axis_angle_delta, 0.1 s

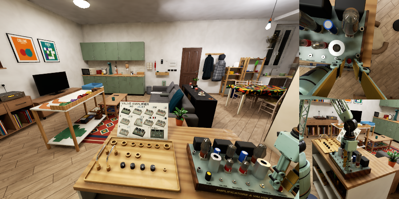R 202 -457 981, 0 0 -100, -44 -90 0, 35. Base. Head -17 20. Camera 69 183 1485, 90 -27 -34, -29 -96 0

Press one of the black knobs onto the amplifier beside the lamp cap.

position: 0.1 0.1 3.8; rotation: 0.93 0.35 -0.11 0.1
base: 0.0 0.0 0.0
